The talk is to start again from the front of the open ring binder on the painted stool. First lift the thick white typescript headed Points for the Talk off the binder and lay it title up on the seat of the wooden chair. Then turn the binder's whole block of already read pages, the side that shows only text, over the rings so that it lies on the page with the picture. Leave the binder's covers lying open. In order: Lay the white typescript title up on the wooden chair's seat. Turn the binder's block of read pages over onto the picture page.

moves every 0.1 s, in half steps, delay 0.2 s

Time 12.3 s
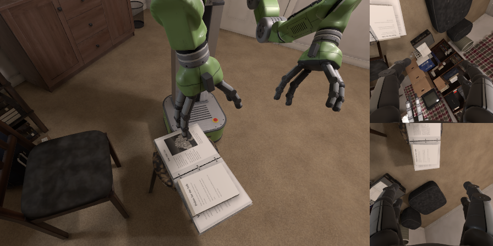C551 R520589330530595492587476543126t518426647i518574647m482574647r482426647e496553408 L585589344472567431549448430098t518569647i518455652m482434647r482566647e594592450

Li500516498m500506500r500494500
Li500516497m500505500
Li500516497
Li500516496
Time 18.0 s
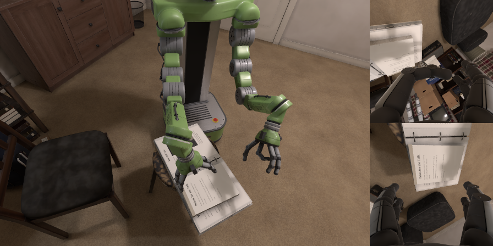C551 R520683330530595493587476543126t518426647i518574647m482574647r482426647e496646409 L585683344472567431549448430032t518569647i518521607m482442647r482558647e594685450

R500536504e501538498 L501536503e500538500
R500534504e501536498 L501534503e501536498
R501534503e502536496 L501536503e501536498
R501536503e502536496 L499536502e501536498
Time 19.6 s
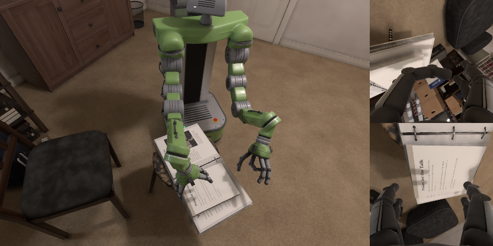C551 R520707330530595493587476543126t518426647i518574647m482574647r482426647e496670408 L585707344472567431549448430032t518569647i518521607m482442647r482558647e594710449

R503510503 L499510502
R502522505 L497522501
R504534506 L496532500
R505538504 L495540502
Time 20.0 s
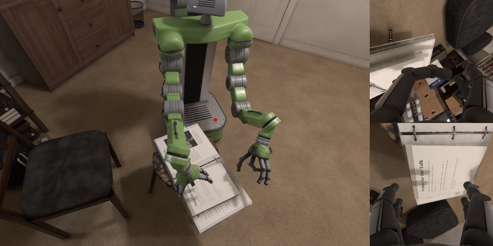C551 R520709331530595493587476543126t518426647i518574647m482574647r482426647e496672409 L585709344472567431549448430032t518569647i518521607m482442647r482558647e594711450

R506544505 L495544502
R506544505 L496544500
R506540505 L496540500500498500500
R504534506 L494534499
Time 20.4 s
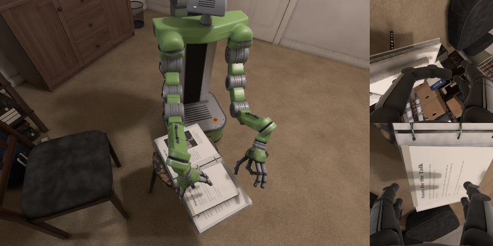C551 R521719331530595493587476543126t518426647i518574647m482574647r482426647e496679410 L584719344472567431549448430032t518569647i518521607m482442647r482558647e593715453

R506526505 L494528499
R506520505 L496522500
R505514504 L496516500
R503512503 L496512500
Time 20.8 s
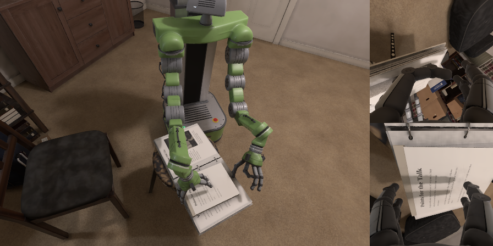C551 R523726332530595493587476543126t518426647i518574647m482574647r482426647e497684411 L582726344473567431549448430032t518569647i518521607m482442647r482558647e592718455

L497506501
hold
hold
hold
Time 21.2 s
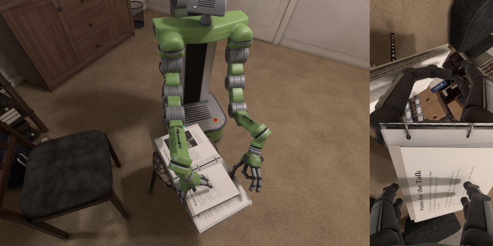C551 R523727332530595493587476543126t518426647i518574647m482574647r482426647e497685411 L582727344473567431549448430032t518569647i518521607m482443647r482558647e591718456

hold
hold
R500498500 L500500500
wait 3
R505498504 L516498507
R512498508 L532496517
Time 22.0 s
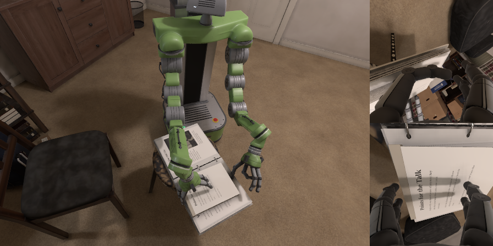C551 R523727332530595493587476543126t518426647i518574647m482574647r482426647e497685411 L582727343473567431549448430032t518569647i518521607m482443647r482558647e591718456

R517498510 L539496520m500499500
R522498510 L538498517
R526498511 L535502515
R527498514 L528506515
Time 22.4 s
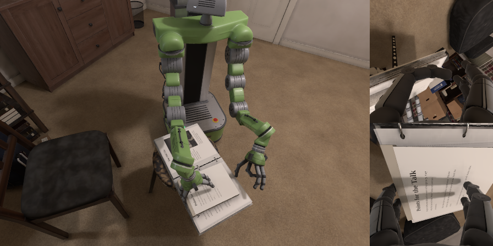C551 R527727333530595493587476543126t518425646i518574647m482574647r482425646e499685412 L590727347473567431549448430032t518569647i518521607m482442647r482558647e595720458

R527498514 L517512510
R527498514t500502501 L505516504
R525498513r500502501 L496512498
R524498511 L491506496
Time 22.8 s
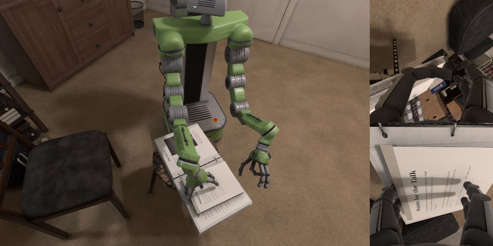C551 R532727336530595493587476543126t518425646i518574647m482574647r482425646e501687414 L593730349473567431549448430032t518569647i518521607m482442647r482558647e596721460

R520498509 L486502496
R514498508 L485500495
R512498508 L485498493
R512498508 L487498494
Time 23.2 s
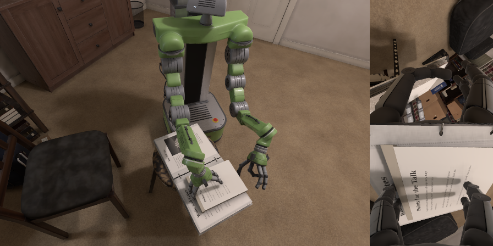C551 R536727338530595493587476543126t518426647i518574647m482574647r482426647e503687415 L591731347473567431549448430032t518569647i518521607m482442647r482558647e595721460

R512498508t500503501r500503501 L488496497m500501500
R513496506 L486494496
R511494505t500507502r500507502 L488490497m500502500
R509490504t500509503r500509503 L490486498
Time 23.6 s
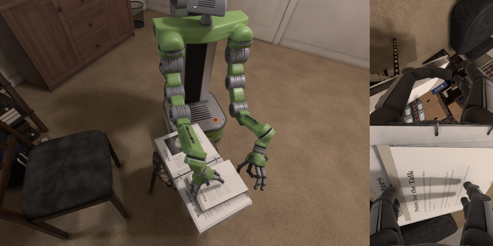C551 R537727338529595493587477543126t518421645i518574647m482574647r482421644e504688416 L589731347473568431548448430032t518569647i518521607m482442646r482558647e594721459

R509484504t500511504r500511504 L492480499m500502501
R509478504t500512505r500512505 L493476497
R509474504t500512505r500512505 L493468497
R509470504t500513505r500513505 L490460498m500502502
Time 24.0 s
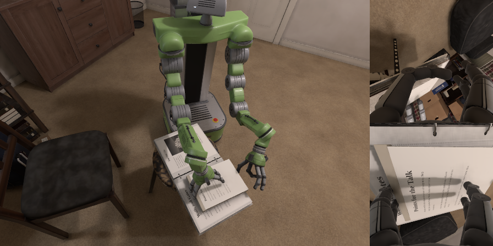C551 R538725338529595493587477543126t518421644i518574647m482574647r482421644e504686416 L589729347473568432548448429032t518569647i518521607m482442646r482558647e594720458

R509466504t500514505r500514505 L490456498
R509466504t500515505r500515506 L490456498m500502501
R509470504501498498500r500515506 L491458496
R511474505t500515505r500516506 L490462498m500502499
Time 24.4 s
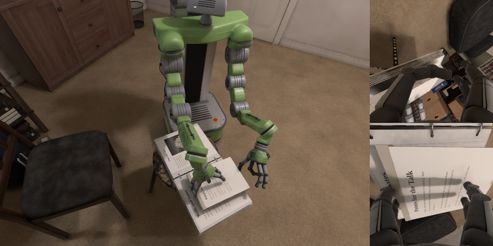C551 R537719338529596493587477543126t518423645i518574647m482574647r482422645e504682415 L589722347473568432547447429032t518569647i518521607m482442648r482558647e595717456

R511480505t500515505 L490470498m500501498
R511486505t500515505r500516505 L488478497
Rt500513504r500515505 Lm500500499
Rt500513504r500514504 Lm500501501
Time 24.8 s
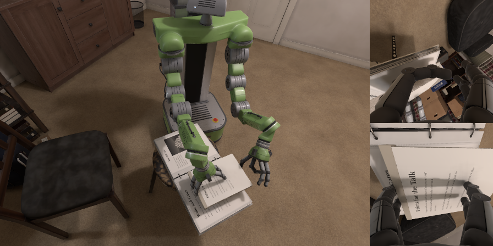C551 R537715338529596493587477543126t518426647i518574647m482574647r482426647e504680415 L589717347473568432547447429032t518569647i518521607m482442645r482558647e595715454

Lm500503503
L490492498m500506504
R508494506 Lm500506504
R500494509t500512504r500513504 L480492500m500508503
R492494512 L469494501m500508502
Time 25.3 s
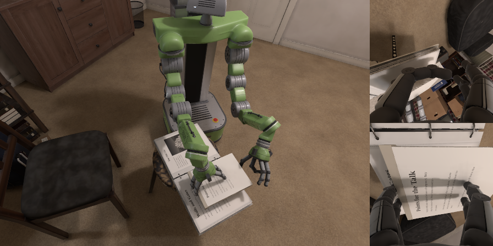C551 R537715338529596493587477543126t518427647i518574647m482574647r482426647e504680415 L589717347472568432547447429032t518569647i518521607m482441647r482558647e595715454

R487494514499500497500t500511503r500513504 L462494503498496504500m500508500
R485496515 L457492503m500503499
R479496517499502497500 L452492505m500497497
R475496517 L447494507500496504500m500494496
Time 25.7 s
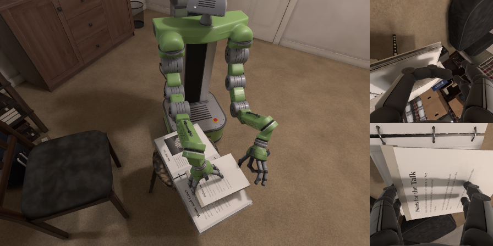C551 R533715340529596493587477543126t518426647i518574647m482574647r482425646e502681417 L585717348472568432546447429032t518569647i518521607m482447648r482558647e593716455

R470496519501500498500r500515505 L442494507m500493497
R462496520501500498500 L437492509498496504500
R456496524501502498500r500515505e475512517 L432494511498496504500m500502503
R450496524t500514505r500516505e475514517 L427494511m500506504
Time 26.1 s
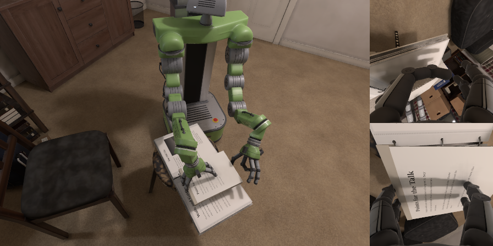C551 R524715343528596492588477542126t518425646i518574647m482574647r482425646e497683420 L576717350471568432545447428032t518569647i518521607m482436643r482558647e589718457

R447496525501502498500 L424492512499496506500m500506504
R447496527t500515505 L422494513499496506500m500507504
R447498527499502497500e472496523 L421494515m500507504e478504505
R446498524t500516505e473490525 L421492515500494504500e464504506
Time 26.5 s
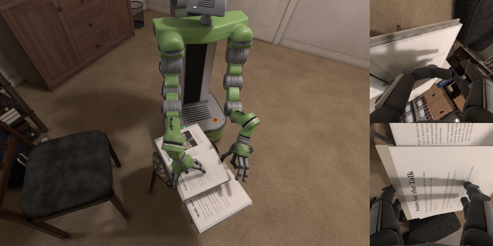C551 R511715347528596492589477540126t518424646i518574647m482574647r482425646e491685424 L562717353469568433543447427032t518569647i518521607m482435645r482558647e583719459

R445498526502502496500r500517505e475490522 L419492514500496504500
R445498526e476494520 L420492512e476498505
R447498527501502498500t500517505 L420494512498494505500e464504506
R446498524r500518506 L419496514499494506500
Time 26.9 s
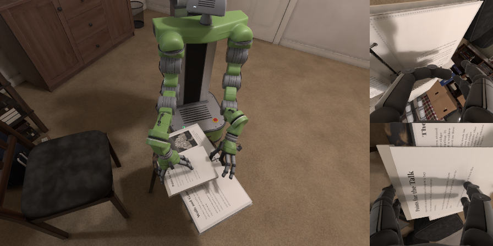C551 R494716352528595491589477538126t518424646i518574647m482574647r482424646e484683430 L546717357468568434541447426032t518569647i518521607m482437647r482558647e577720460

R446498524499502497500r500519506 L418492516499494506500
R446496524499502497500t500518505 L419490514499494506500
R447496525501502498500r500520506 L421492515499496506500
R447498525t500518505 L421492515
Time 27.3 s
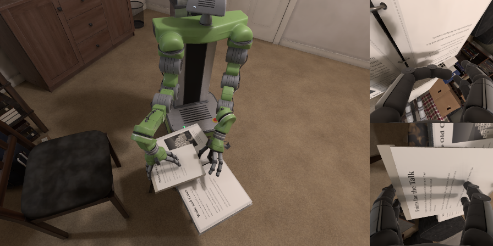C551 R482716356528596490590477537126t518424646i518574647m482574647r482424646e479683433 L533718360467568434540447425032t518569647i518521607m482437647r482558647e570720462

R446498524499502497500t500518505r500520506 L419492514499494506500m500505501
R446498524t500518505 L418492516499494506500
R446498524499502497500r500521506 L418492516499494506500
R446498524501502498500t500519505 L419492514499494506500
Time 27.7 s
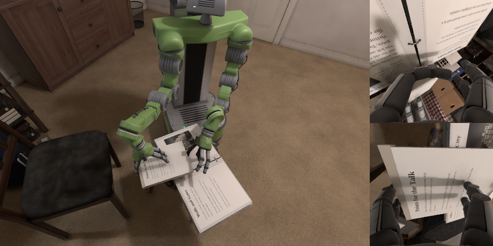C551 R467716361528596490591477535126t518425646i518574647m482574647r482425646e473682436 L519718364466568435538447424032t518569647i518521607m482437647r482558647e564720463

R446498524501502498500 L419492514499494506500
R446498524499504497500r500521506 L418490516
R446498524 L418490516499494506500
R446498522500502496500r500522506 L418492516
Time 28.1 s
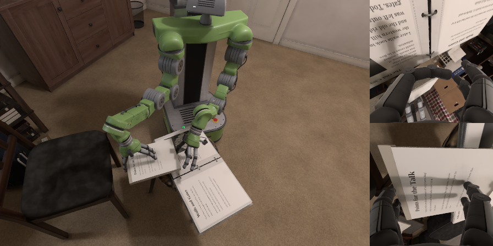C551 R452716366527596490592478533126t518425646i518574647m482574647r482425646e467681438 L505718367465568436537447423032t518569647i518521607m482437647r482558647e557718464

R446500522 L418492516499494506500
R446500524501502498500t500519506 L418490516
R446498524 L418490516499492508500
R446498522499502497500t500520506 L418490516499494508500
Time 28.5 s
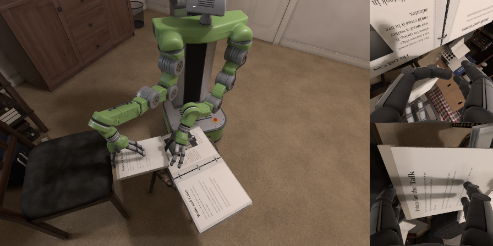C551 R438716370528595489592477532126t518425646i518574647m482574647r482425646e460679439 L490719371463568437535447423032t518569647i518521607m482437647r482558647e550715465

R446500522499504497500r500523506 L418490516
R446500524 L418490518501492507500
R446500524499502497500 L418488518
R446500522499502497500 L418488516499492508500
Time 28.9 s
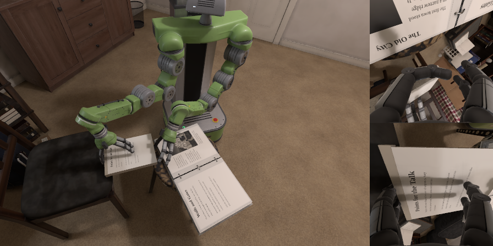C551 R423716375527596489593477530126t518425646i518574647m482574647r482425646e453677439 L475719374462568437533447422032t518569647i518521607m482437646r482558647e543711465

R446500522499504497500t500521505r500524506e461502498 L418490516499494508500e470478504
R446500522 L420490517
R449502521 L423488516
R452500520499502497500 L425488515500492509500
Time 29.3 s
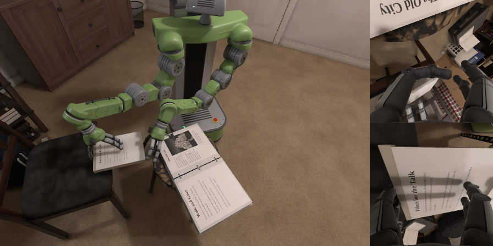C551 R409716379527596488593477528126t518426647i518574647m482574647r482426646e444677439 L461720378460568438531447421032t518569647i518521607m482436646r482558647e536707466

R456500520 L427492516
R459500519501502498500r500524506 L433492514
R462502516t500521506 L434490515501490507500
R465502515499502497500 L440490512501492507500
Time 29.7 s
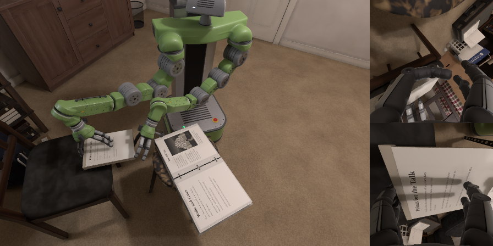C551 R395716384527596488594477527126t518425646i518574647m482574647r482425646e436675439 L446721382459568439530447421032t518569647i518521607m482436646r482558647e529701467

R468500517 L442490511
R471500516499502497500t500522506 L447492511
R475504513499502497500e479486504 L449490512499490508500
R479508513r500525507 L454494510
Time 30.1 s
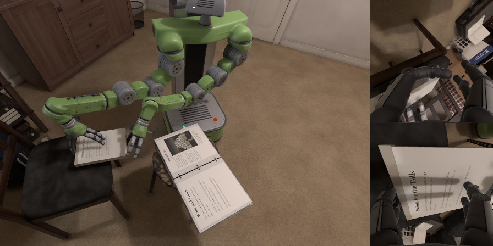C551 R386716387526596487594477526126t518425646i518574647m482574647r482425646e430673439 L438722384459569440529447420032t518569647i518521607m482436646r482558647e524694467

R486516511 L462500507500490509500
R495522506 L471506507
R502526505502502496500 L479508504
R509524504 L486506502
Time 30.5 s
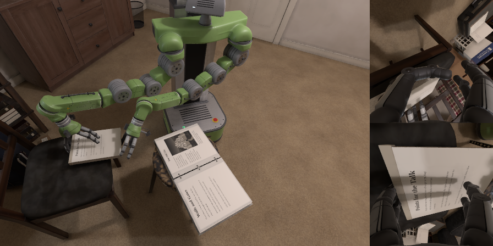C551 R380718388526596487594478525126t518425646i518574647m482574647r482425646e426672440 L431725385459568440528447420032t518569647i518521607m482435646r482558647e520689467

R512524503500500496500r500525506 L490502502
R513520501 L490498502
R512516503 L490494502
R514514504t501522505r500525506 L490490502
